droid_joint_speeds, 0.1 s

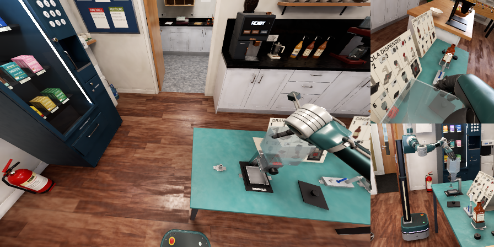R joints 36 74 -32 121 37 -108 122, 474 -422 407, 33 -4 -94, 3 -100 5, 96, tips 18 -27 116, 21 109 122, 4 108 124, -13 107 122, -28 111 98. Torso joints 859. Base. Camera 133 0 821, 69 5 -72, 7 -100 0

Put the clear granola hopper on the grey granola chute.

[-0.23, 0.27, 0.15, 0.06, 0.24, 0.35, 0.20, 0.00, 0.000, 0.000, 0.000, 0.000, 0.000, 0.000, 0.000, 0.000, 0.000, 0.000, 0.000, 0.000, 0.000, 0.000, 0.000, 0.001, 0.000, 0.000, 0.00]
